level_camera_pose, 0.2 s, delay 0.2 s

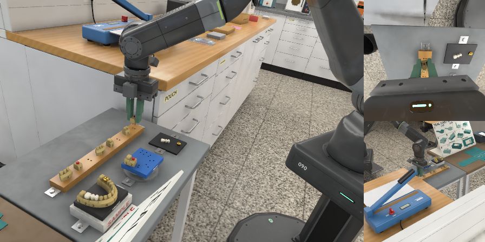R -84 375 655, 0 100 0, 95 0 -32, 15. Camera 429, 7 49 87, 99 -14 0
R479594414500600500595500468015

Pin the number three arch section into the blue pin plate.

R482587402500600500579500439000
